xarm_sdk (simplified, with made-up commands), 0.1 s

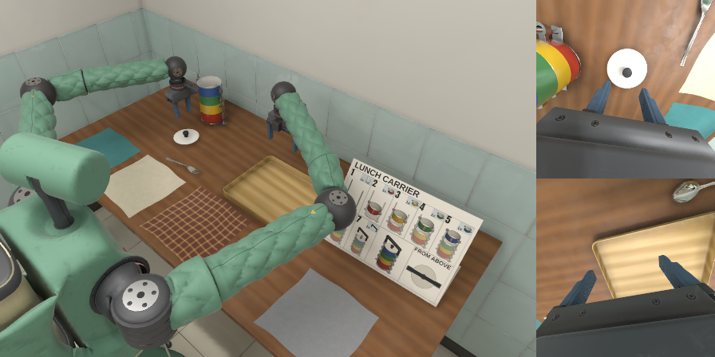R 878 41 949, 0 0 -100, 0 -100 0, 110. L 788 522 917, 0 -1 -100, -100 0 0, 50. Base. Camera -102 -771 1931, 55 49 -68, 67 -75 -1
right.set_servo_cartesian([878.0, 40.7, 948.6, 179.9, 0.1, 0.0])
right.set_gripper_position(850)
left.set_servo_cartesian([788.2, 522.1, 916.6, 179.9, -0.4, -89.8])
left.set_gripper_position(389)
base.move(0.0, 0.0, 0.0)

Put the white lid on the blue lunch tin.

right.set_servo_cartesian([877.9, 40.5, 948.7, 179.8, 0.1, 0.0])
left.set_servo_cartesian([784.2, 521.7, 880.2, 180.0, -0.5, -89.7])
base.move(-0.1, 0.0, 0.0)
